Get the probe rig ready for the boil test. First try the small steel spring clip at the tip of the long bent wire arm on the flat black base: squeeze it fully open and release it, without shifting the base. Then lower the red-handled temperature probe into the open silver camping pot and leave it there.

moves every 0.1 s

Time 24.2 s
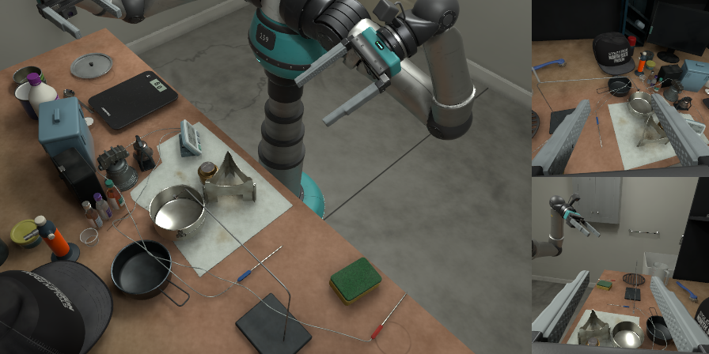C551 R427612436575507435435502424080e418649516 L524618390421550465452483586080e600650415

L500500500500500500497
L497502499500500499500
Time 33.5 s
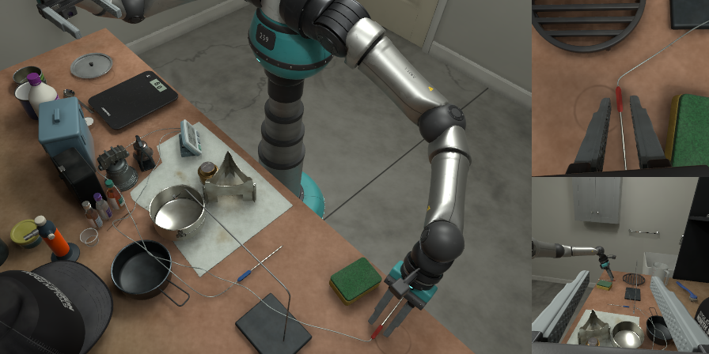C551 R427612436575507435435502424080e418649516 L564710328469590468427499568024e597652413

hold
L499502499
L499503498
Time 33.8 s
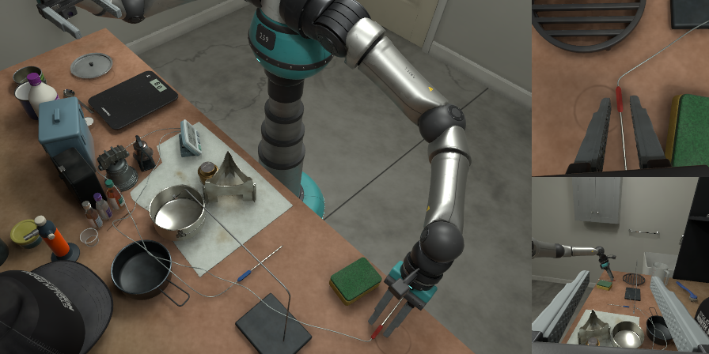C551 R427612436575507435435502424080e418649516 L564711328470590468427499568024e597652413

L498504497
L497504496
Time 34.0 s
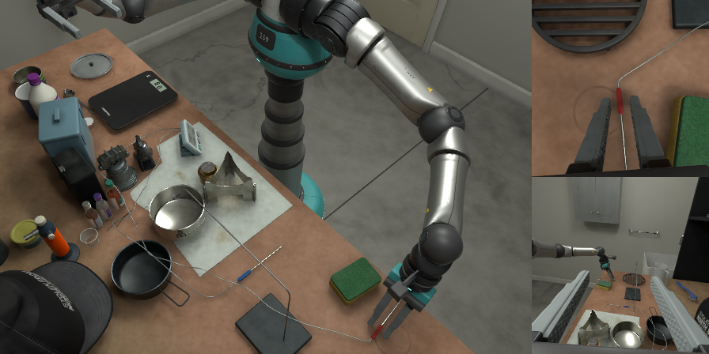C551 R427612436575507435435502424080e418649516 L563711327469590468427499568024e596652412

L498504496
L499504498
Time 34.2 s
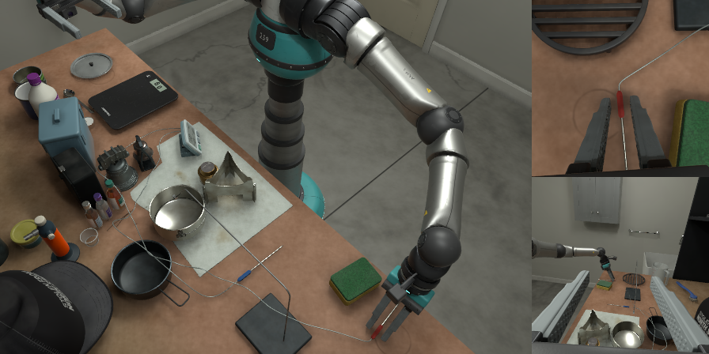C551 R427612436575507435435502424080e418649516 L563712326470590468427499568024e595652411

L500505500
L500505500
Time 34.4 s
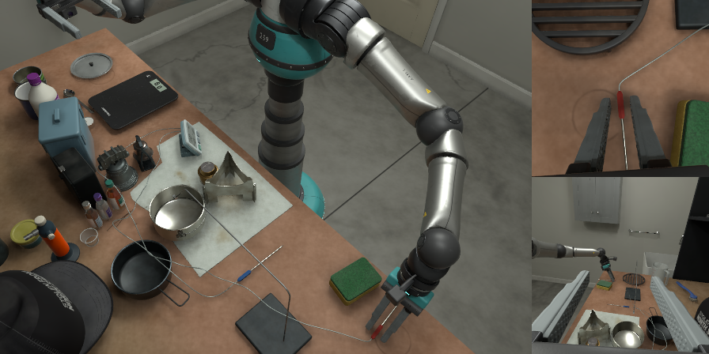C551 R427612436575507435435502424080e418649516 L563713326470590468427499568024e595652411

L499505500
L500500500
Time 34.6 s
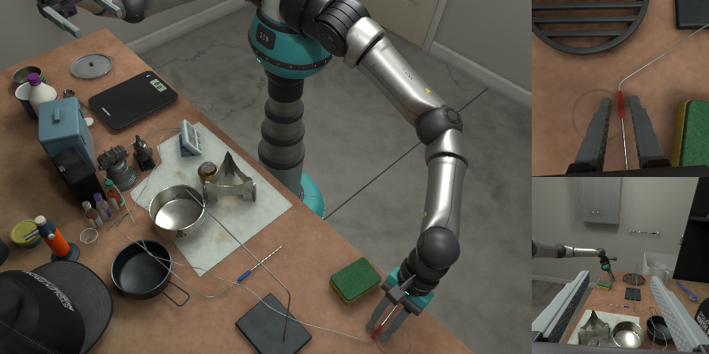C551 R427612437575507435435502424080e418649516 L563713326470590468427500568024e595652411

hold
L500500500500500500500
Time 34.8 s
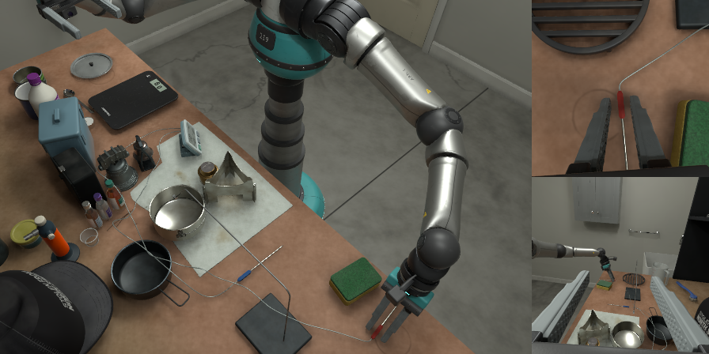C551 R427612436575507435435502424080e418649516 L563713326470590468427500568024e595652411

hold
hold
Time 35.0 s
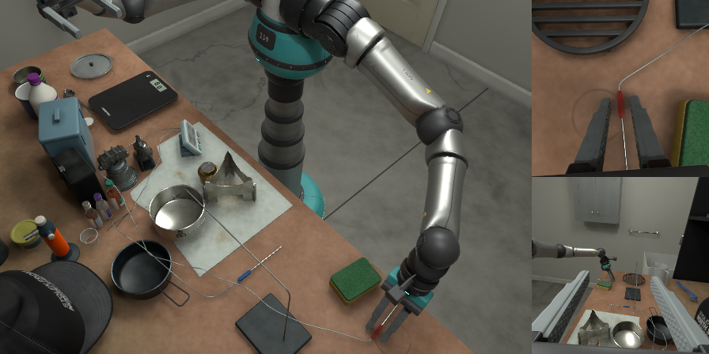C551 R427612436575507435435502424080e418649516 L563713326470590468427500568024e595652411

hold
L499500500
L499499500500500500476
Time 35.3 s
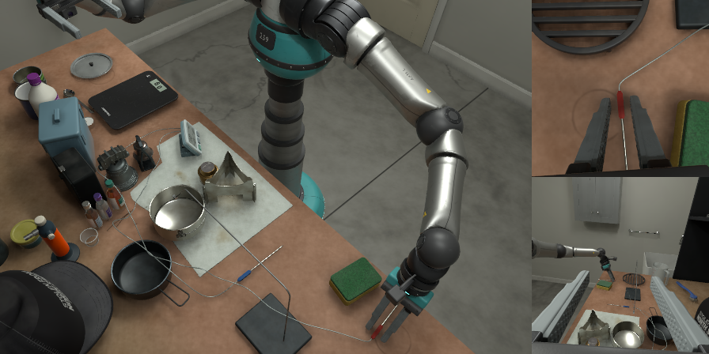C551 R427612436575507435435502424080e418649516 L563713326470590468427500568025e595652411

hold
hold
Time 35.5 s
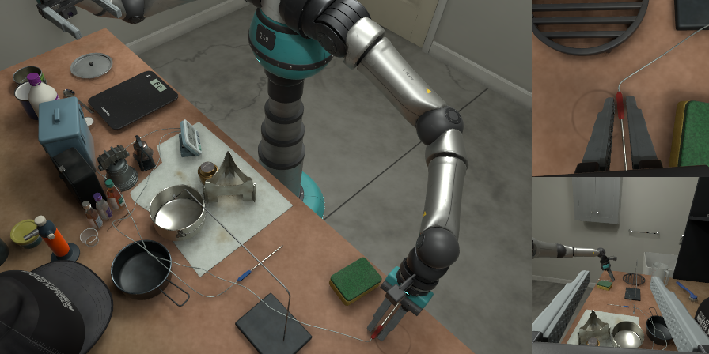C551 R427612436575507435435502424080e418649516 L562713326470590468427500568010e595652411

hold
hold
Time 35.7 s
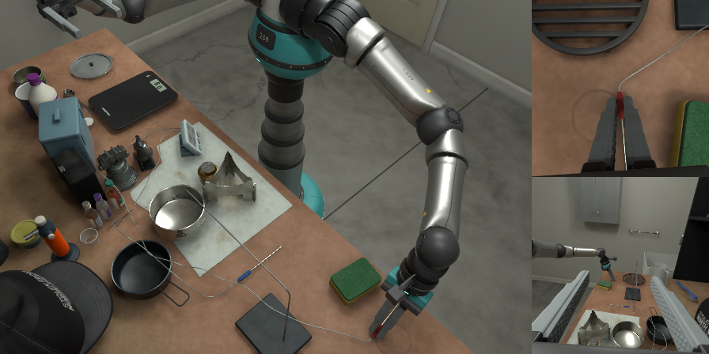C551 R427612436575507435435502424080e418649516 L562713326470590468427500568008e595652411

hold
Le499504501
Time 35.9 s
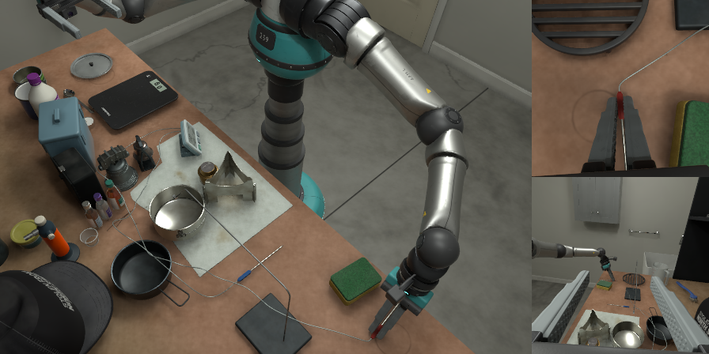C551 R427612436575507435435502424080e418649516 L562713326470590468427500568008e595652411

Le496512502
Le493517503
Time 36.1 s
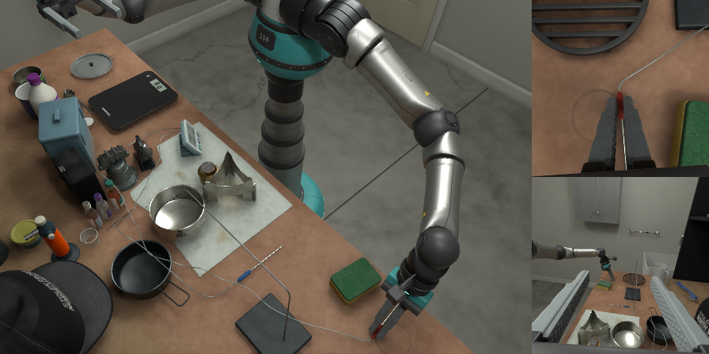C551 R427612436575507435435502424080e418649516 L563713326470590468427500568008e594654412

L499501500e491518503
L499500501e491516502
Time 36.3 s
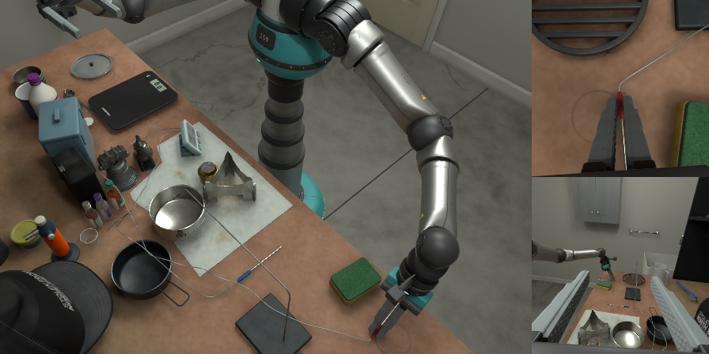C551 R427612436575507435435502424080e418649516 L563713326470590468427500568008e592658412

L500498501
L501494502
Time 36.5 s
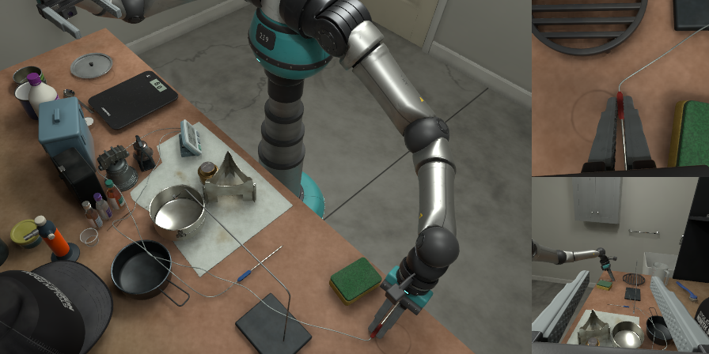C551 R427612436575507435435502424080e418649516 L563712327470590468427500568008e591660413

L501487504
L499481505
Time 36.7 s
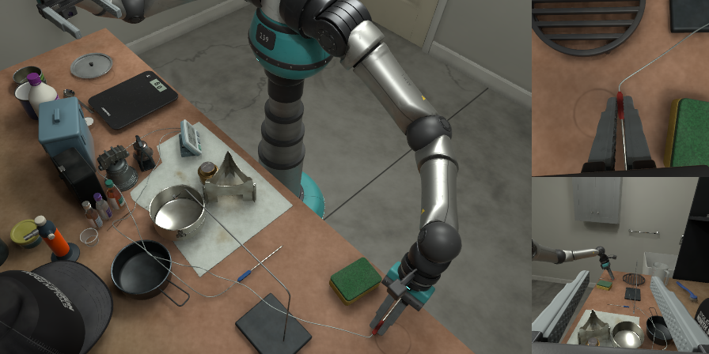C551 R427612436575507435435502424080e418649516 L563709328470590468427500568008e593660413

L494475507
L488472510499500501500
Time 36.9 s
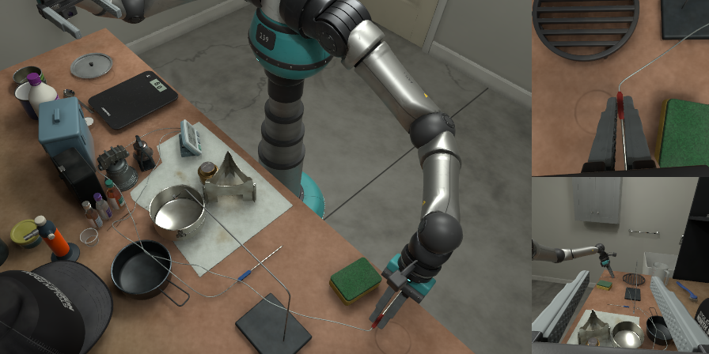C551 R427612436575507435435502424080e418649516 L561703329470590467427500568008e594658414

L480471512
L474473515499500501500
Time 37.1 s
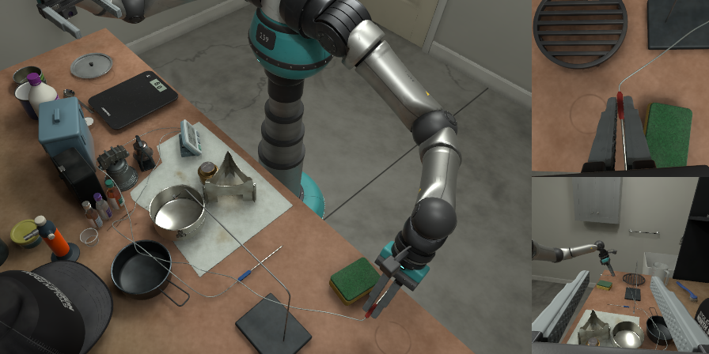C551 R427612436576507435435502424080e418649516 L556697332469589466427501568008e595658415

L468477518
L464485523e499506503
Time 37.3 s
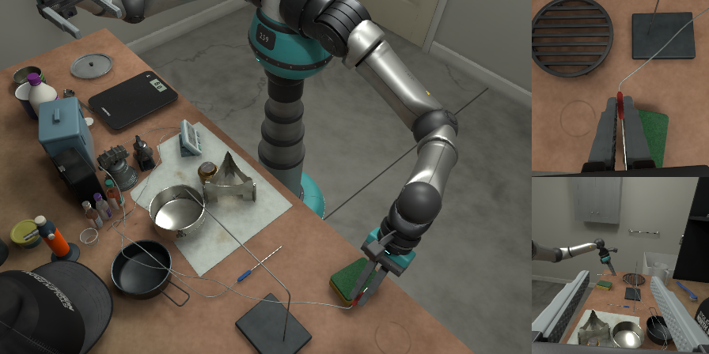C551 R427612436576507435435502424080e418649516 L549692337469589466427501568008e596658416

L460491527
L458495530
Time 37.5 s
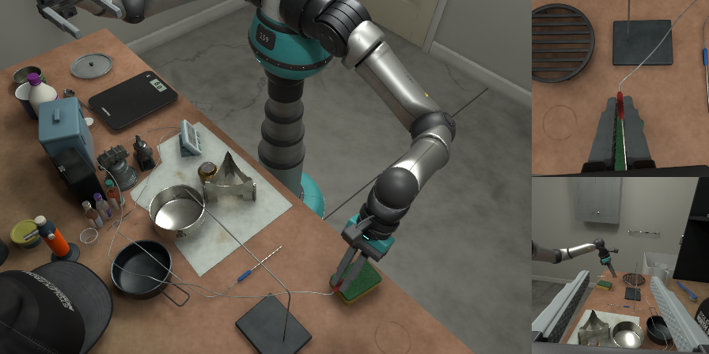C551 R427612436576507435435502424080e418649516 L540691343469589466427501568008e595659416

L457496531
L456496531
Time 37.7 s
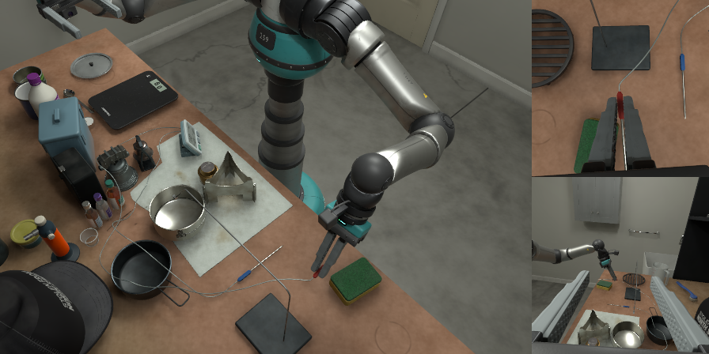C551 R427612436575507435435502424080e418649516 L530690350469589466427501568008e595660415

L456496531
L456496531
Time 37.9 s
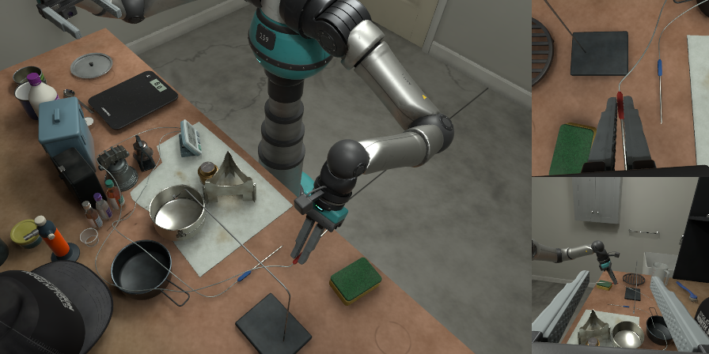C551 R427612436575507435435502424080e418649516 L521689357469589466427501568008e593658413

L456496531e485491482
L455496532e480491479
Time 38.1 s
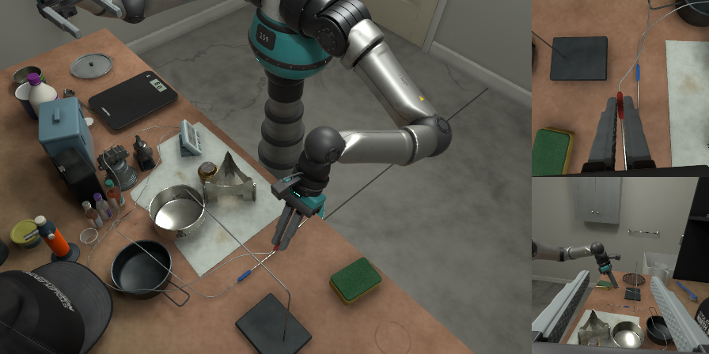C551 R427612436575507435434502424080e418649516 L511689364469589466427501568008e590656409

L456497531501501500500e473497479
L458497531e466506481
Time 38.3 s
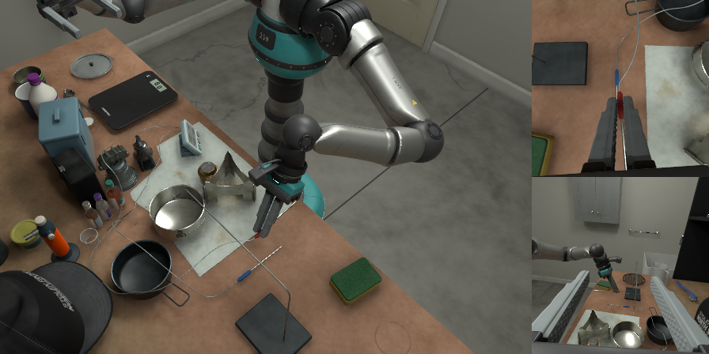C551 R427612436575507435434502424080e418649516 L502688371470589467427501568008e585655404

L459498532501500500500e459516485
L460499532
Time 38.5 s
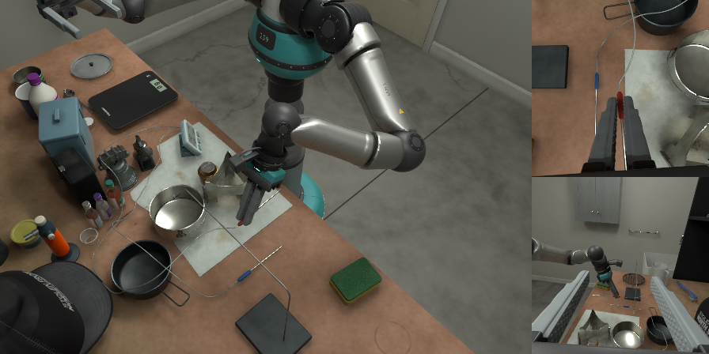C551 R427612436575507435434502424080e418649516 L493688378470589467427500568008e576658401

L461498531501501499500e452516491
L462499531e456503489
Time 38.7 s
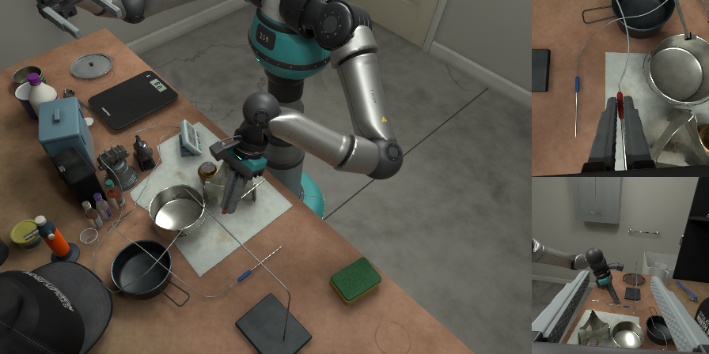C551 R427612436575507435434502424080e418649516 L485687384471590468427501568008e565662399

L463500530e459493488
L464500528501500499500e458492490
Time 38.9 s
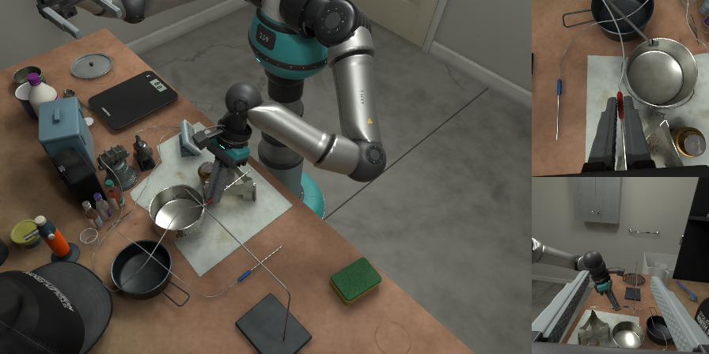C551 R427612436575507435434502424080e418649516 L477687391471590468427501568008e556661396

L464500525e458491493
L464500522e460490496
